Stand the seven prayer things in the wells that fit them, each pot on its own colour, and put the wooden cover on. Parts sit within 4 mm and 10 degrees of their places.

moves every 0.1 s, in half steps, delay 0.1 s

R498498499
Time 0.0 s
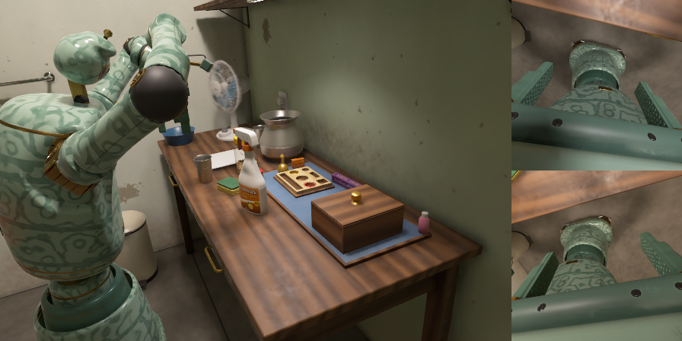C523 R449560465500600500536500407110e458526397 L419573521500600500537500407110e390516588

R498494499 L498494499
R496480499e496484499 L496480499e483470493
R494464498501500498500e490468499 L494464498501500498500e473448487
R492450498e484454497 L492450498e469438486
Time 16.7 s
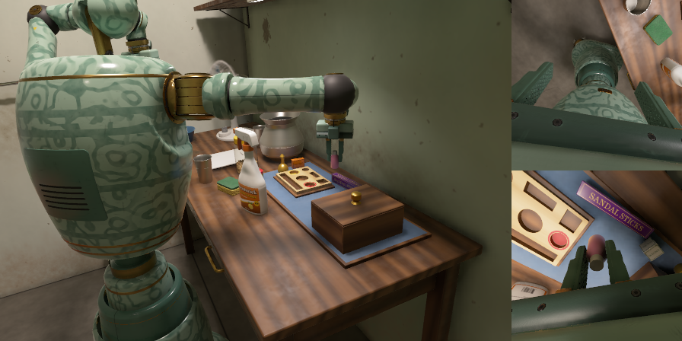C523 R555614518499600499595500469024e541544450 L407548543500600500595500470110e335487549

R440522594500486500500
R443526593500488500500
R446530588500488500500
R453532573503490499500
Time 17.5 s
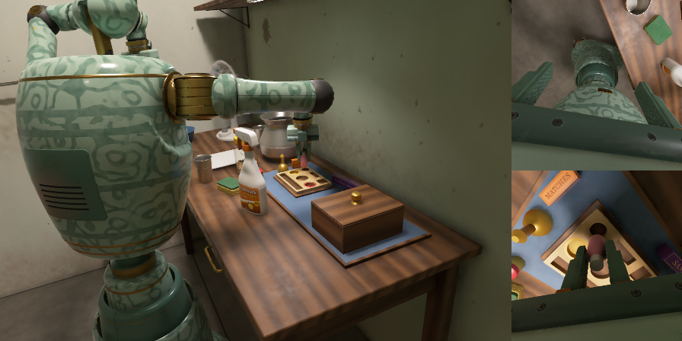C523 R535625550500600499599500483024e537552482 L407548543500600500595500470110e335487549

hold
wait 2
R500500500
hold
R505498504
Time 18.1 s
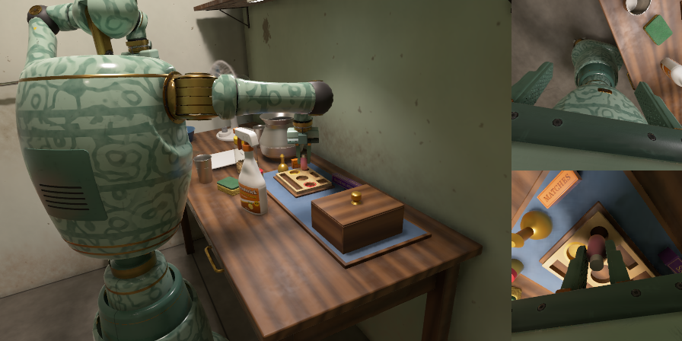C523 R535628551499600500599501484024e536553482 L407548543500600500595500470110e335487549

R510496507
R508502507
R501510503
R498514499
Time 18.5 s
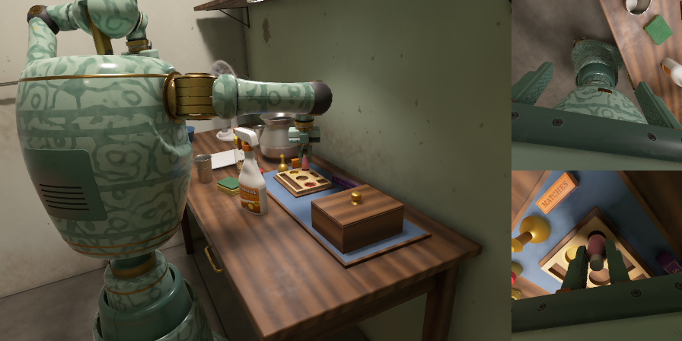C523 R537628552499600500599501484024e536553483 L407548543500600500595500470110e335487549

R498516499
R500514500
R500510500
hold
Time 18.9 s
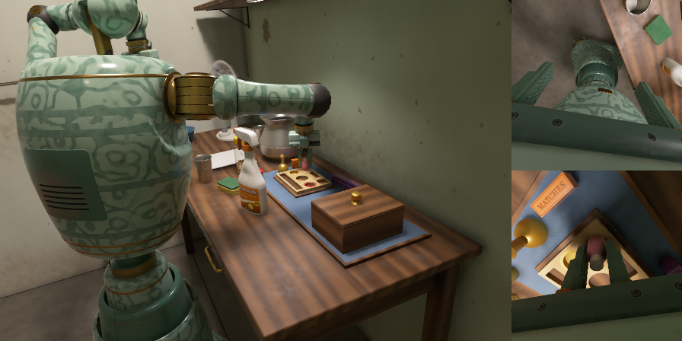C523 R537632552499600500599501484024e535555484 L407548543500600500595500470110e335487549

hold
hold
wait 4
R501498498500500500512
hold
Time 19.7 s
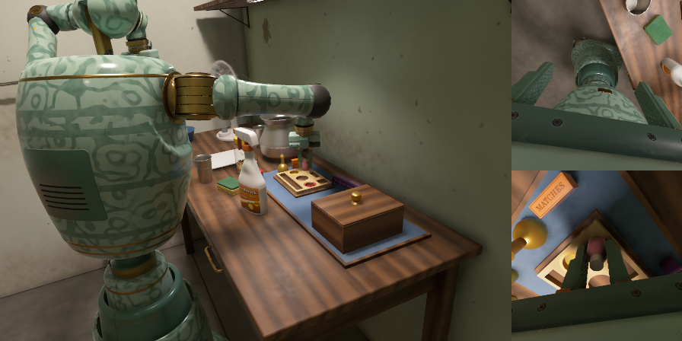C523 R537632552499600500599501484025e535555484 L407548543500600500595500470110e335487549

R500498500
hold
R500492500
R501482498499500497500
R501466498499500497513
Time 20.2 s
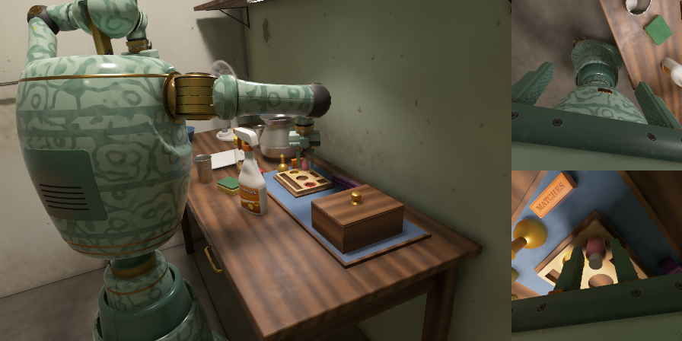C523 R537631552500600500599500484036e535555484 L407548543500600500595500470110e335487549

R498450499
R487446500
R471454499
R448470500
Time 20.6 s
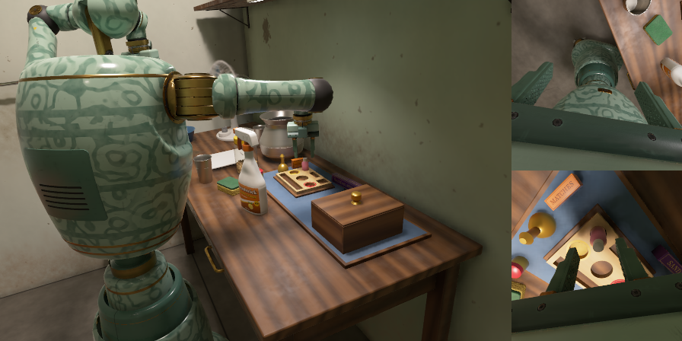C523 R536623552501600500599499484049e536551483 L407548543500600500595500470110e335487549

R422488500e498490508
R405504501e494494519
R401516502
R401522502
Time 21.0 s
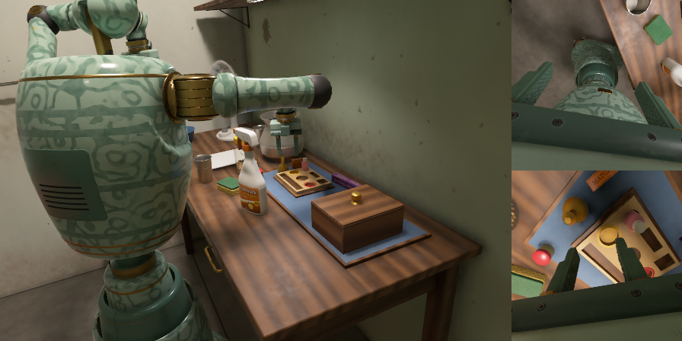C523 R519620553501600500599499484049e536548485 L407548543500600500595500470110e335487549

R405524501
R414524500
R429520500
R448516500
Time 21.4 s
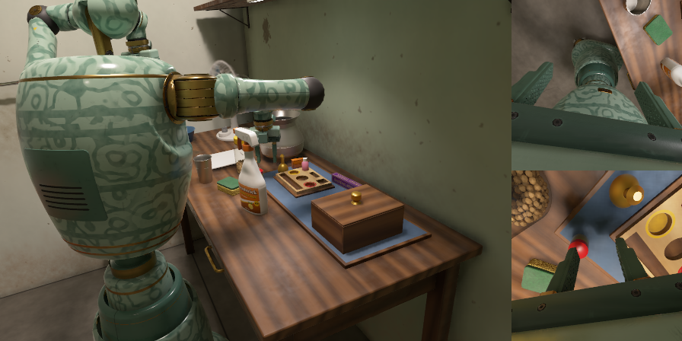C523 R499625553501600500599499484049e532551492 L407548543500600500595500470110e335487549

R466510500
R482506498
hold
hold
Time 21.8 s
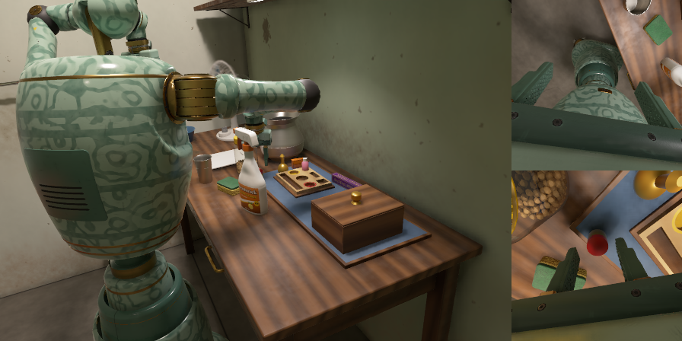C523 R493627553501600500599499484049e530553496 L407548543500600500595500470110e335487549

R500498500
hold
R499502497500500500497
R499510496500500500496
R499522491
R499534491500500500497
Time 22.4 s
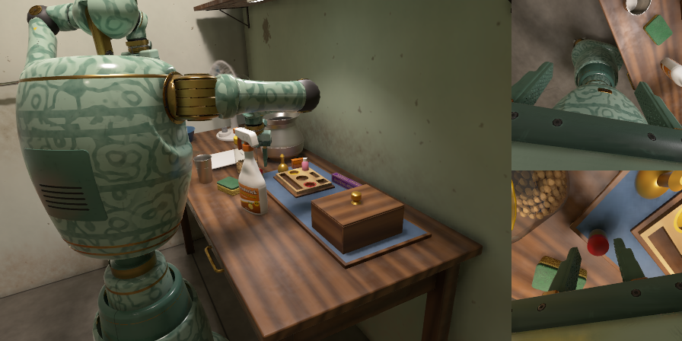C523 R493628553500600500599500484045e530553496 L407548543500600500595500470110e335487549

R499534491
R499524496500500500497
R499512497
R498504499500500500497
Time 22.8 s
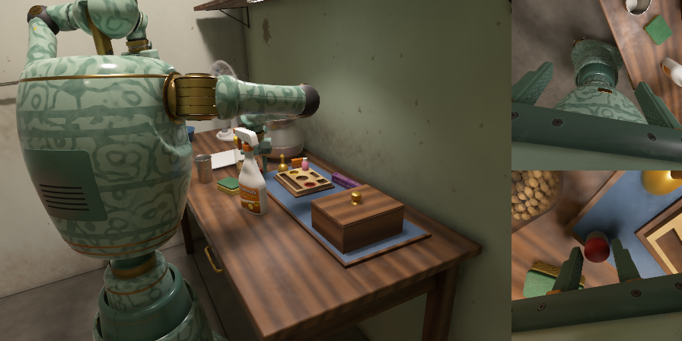C523 R493635551500600499599500484039e529557495 L407548543500600500595500470110e335487549

hold
hold
R501498498500500500497
hold
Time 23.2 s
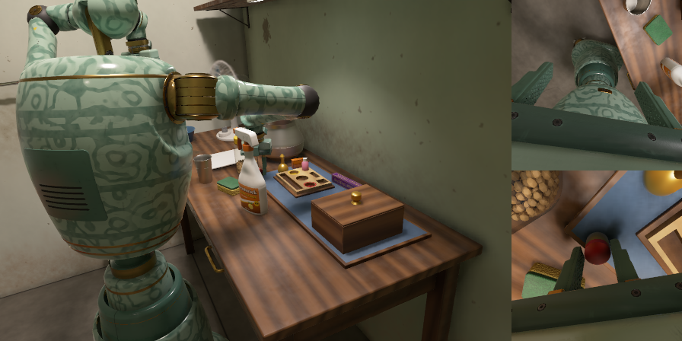C523 R493635551500600499599500484036e529557495 L407548543500600500595500470110e335487549

R500500500500500500497
R500500500
hold
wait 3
R503490497
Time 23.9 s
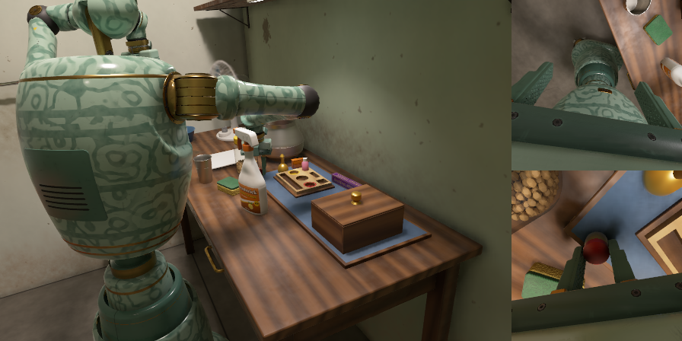C523 R493635551500600499599500484031e529557495 L407548543500600500595500470110e335487549

R509478492
R525464481
R544458468
R563462453
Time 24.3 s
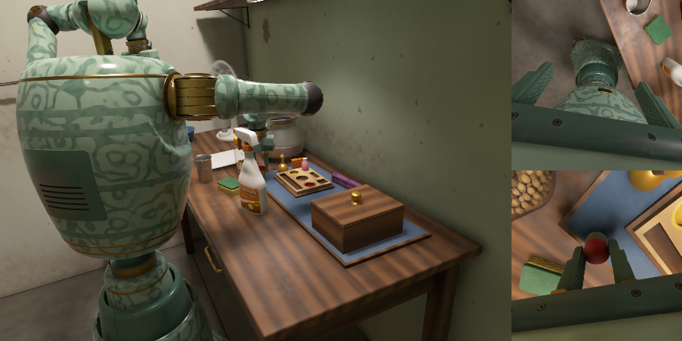C523 R496630549500600499599500484031e532555492 L407548543500600500595500470110e335487549

R574470446
R580478442
R582484440
R582488440500500500500
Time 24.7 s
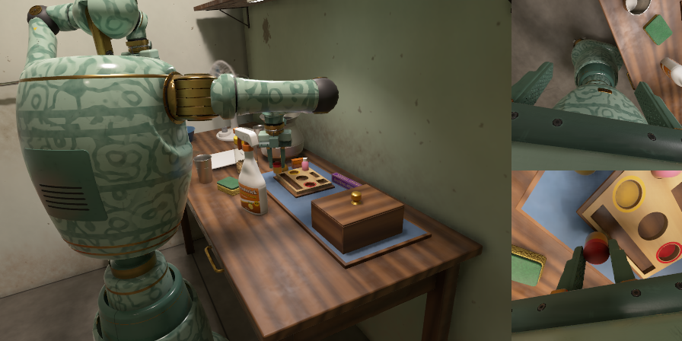C523 R512624537500600500599500484031e539550476 L407548543500600500595500470110e335487549

R580494440
R577500443
R572504447
R555510459
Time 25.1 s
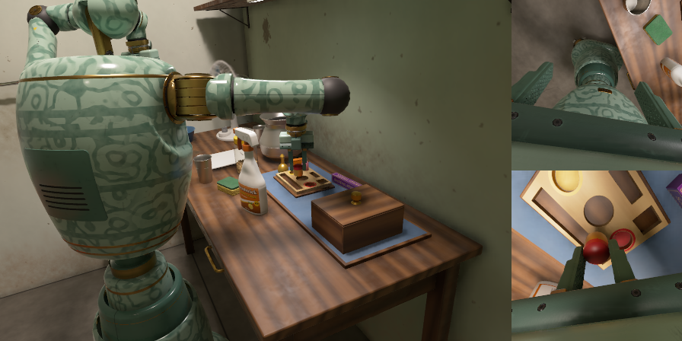C523 R529623525500600500599500484031e541547459 L407548543500600500595500470110e335487549

R541516471
R521518486
R506518494
R498510499
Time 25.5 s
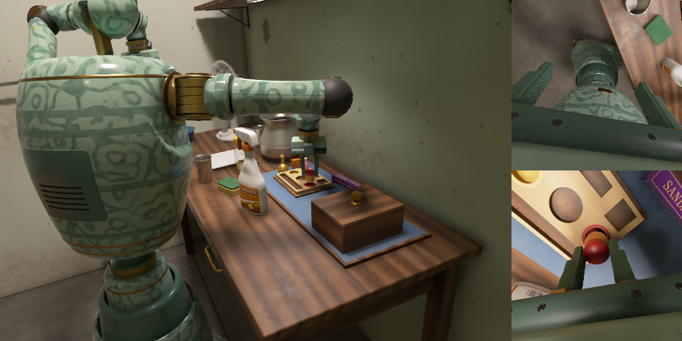C523 R536627519500600499599500484031e541547453 L407548543500600500595500470110e335487549

R500504500501500498500
hold
hold
R498500499
R496504499
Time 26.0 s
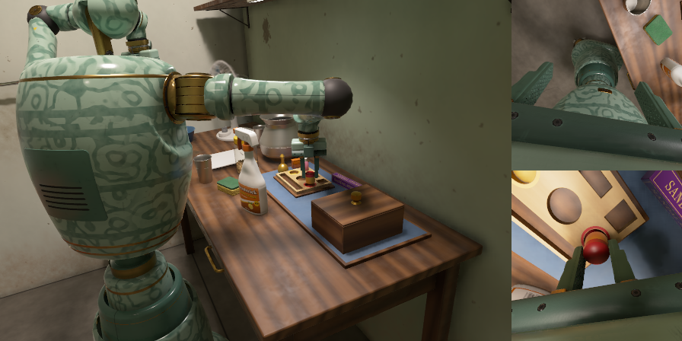C523 R536628519501600500599499484031e541547453 L407548543500600500595500470110e335487549

R496508499
R498512499
R500514500
R501516498
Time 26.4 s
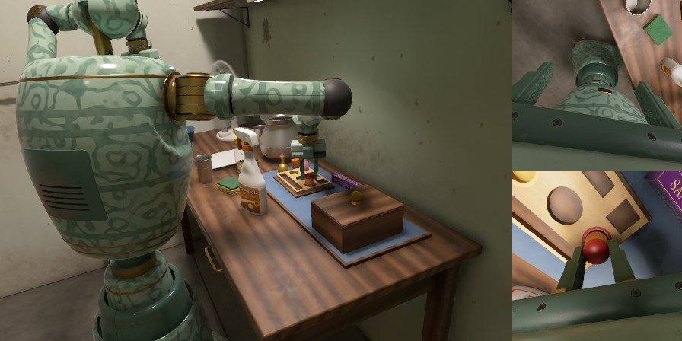C523 R536630519501600499599499484031e541548454 L407548543500600500595500470110e335487549

R501514498
R500510500
hold
hold
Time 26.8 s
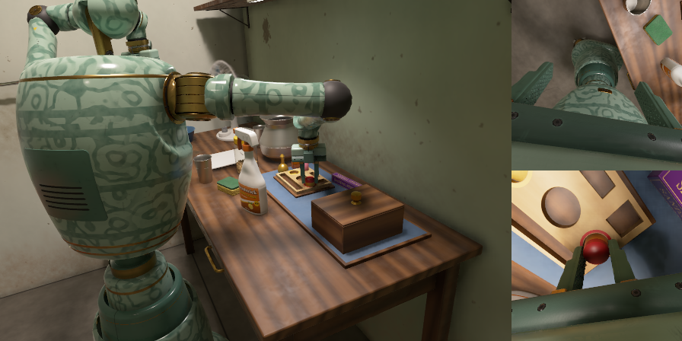C523 R536633519501600499599499484031e541549454 L407548543500600500595500470110e335487549

hold
R500500500500500500512
hold
hold
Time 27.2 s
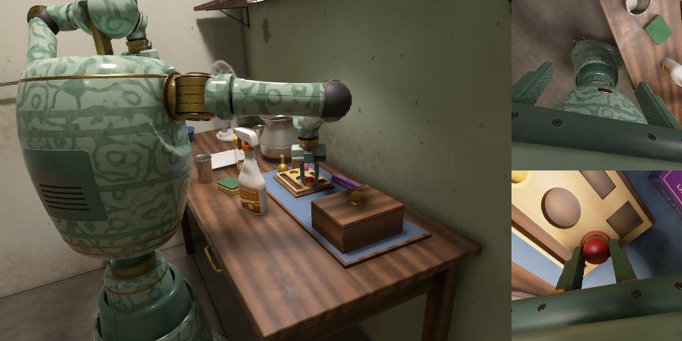C523 R536633519501600499599499484043e541549454 L407548543500600500595500470110e335487549

hold
R498490499
R498478499
R506464496500498500503
R515454486499496502500
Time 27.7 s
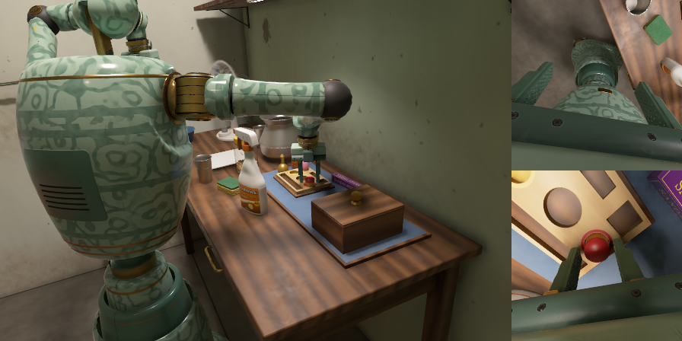C523 R536631519501600499599499484043e541548454 L407548543500600500595500470110e335487549

R535458469500490500500
R560472452500480500500
R579488437500474500500
R587500431500474500500
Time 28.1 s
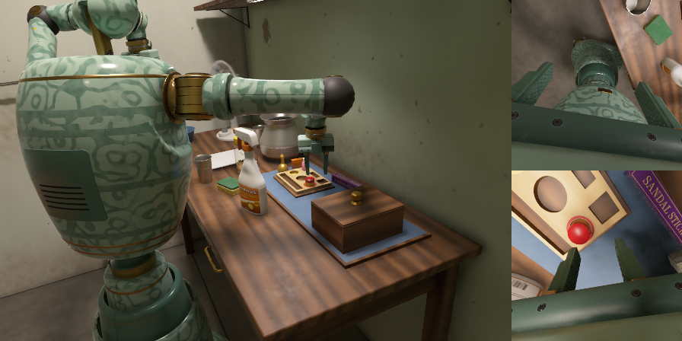C523 R543623513501600500600499492046e541545446 L407548543500600500595500470110e335487549

R590510430500472500500
R590516430498472499500
R582516434499474497500
R568514444501478498500
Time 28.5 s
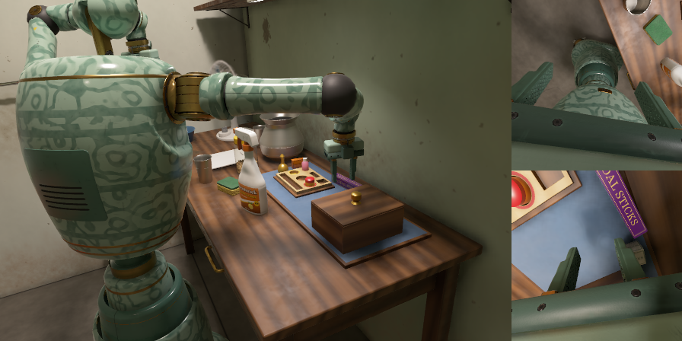C523 R560624500500600499600500510046e539542437 L407548543500600500595500470110e335487549

R551512458501482498500
R534510471501488498500
R519506485
hold
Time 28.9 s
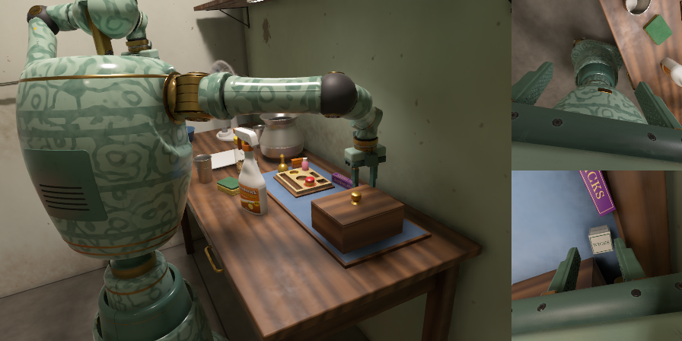C523 R573627489500600499597500525046e539542435 L407548543500600500595500470110e335487549

R501498498
hold
hold
R499506502500500500497
R499516504
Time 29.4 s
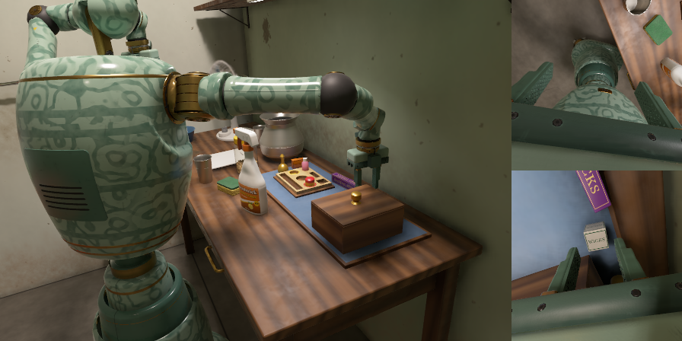C523 R575627488501600499597499526046e539542435 L407548543500600500595500470110e335487549

R500526506
R500530506500500500497
R499526504
R500516500500502500497
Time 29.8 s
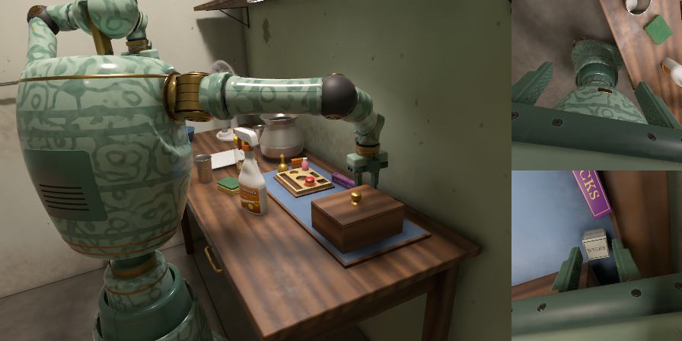C523 R575632489500600499597500526040e539543437 L407548543500600500595500470110e335487549

R500506500
R500502500500500500497
hold
R498498499500500500497
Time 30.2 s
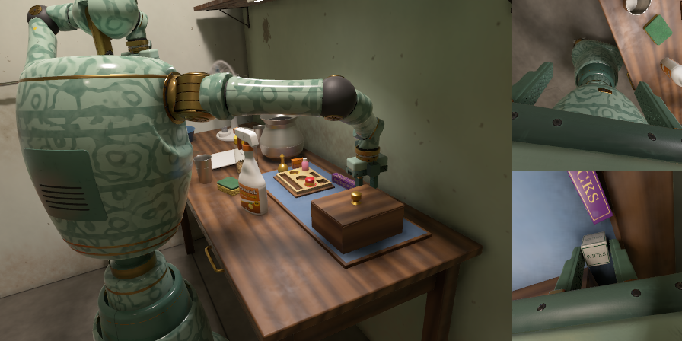C523 R575635489500600499597500525034e540544439 L407548543500600500595500470110e335487549

R498498499
R500498500500500500497
hold
R500500500500500500497
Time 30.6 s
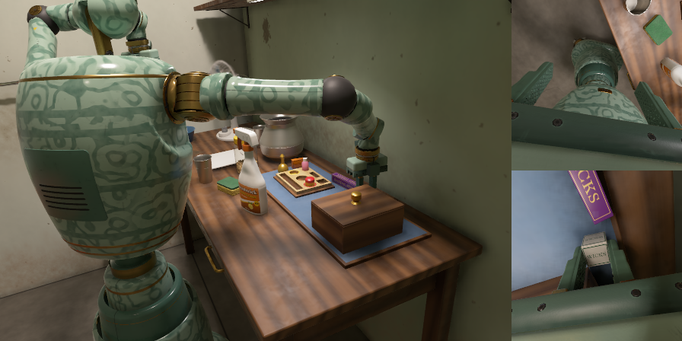C523 R575635489500600499597500525029e540544439 L407548543500600500595500470110e335487549

hold
hold
hold
R499486497
R498470499500502500500
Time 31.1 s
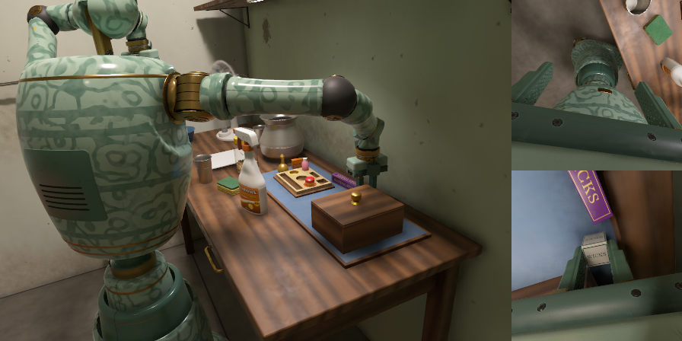C523 R575635490500600499597500525029e540544439 L407548543500600500595500470110e335487549

R493454508500510500500
R486446517500520500500
R480450523500530500500
R476462528500536500500
